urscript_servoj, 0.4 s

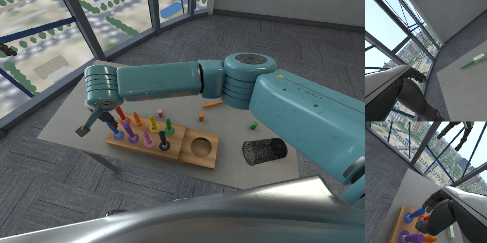R joints 76 -6 -88 83 45 -71 51, 426 169 171, -7 -5 -100, 74 66 -9, 35, tips 15 23 124, 21 74 126, 4 73 126. L joints 44 56 -12 97 60 -76 4, 560 410 308, 14 -3 -99, -98 17 -14, 96, tips 15 12 123, 21 -106 124, 4 -106 125. Torso joints 327. Base. Head -10 60. Camera 128 -12 617, 50 -9 -86, -18 -98 0
servoj([1.3283, -0.1088, -1.5317, 1.4554, 0.7883, -1.2306, 0.8924]) # right
rq_move(162) # right
set_thumb([0.015, 0.023, 0.124]) # right
set_index([0.021, 0.074, 0.126]) # right
set_middle([0.004, 0.073, 0.126]) # right
servoj([0.7691, 0.9697, -0.2129, 1.6925, 1.0438, -1.3232, 0.0755]) # left
rq_move(0) # left
set_thumb([0.015, 0.012, 0.123]) # left
set_index([0.021, -0.106, 0.124]) # left
set_middle([0.004, -0.106, 0.125]) # left
set_torso([0.327])
set_base([0.000, 0.000, 0.0000])
set_head([-0.1805, 1.0395])

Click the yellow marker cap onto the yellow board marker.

servoj([1.3385, -0.0996, -1.5229, 1.4723, 0.7946, -1.2467, 0.8951]) # right
rq_move(156) # right
set_thumb([0.015, 0.020, 0.124]) # right
set_index([0.021, 0.073, 0.126]) # right
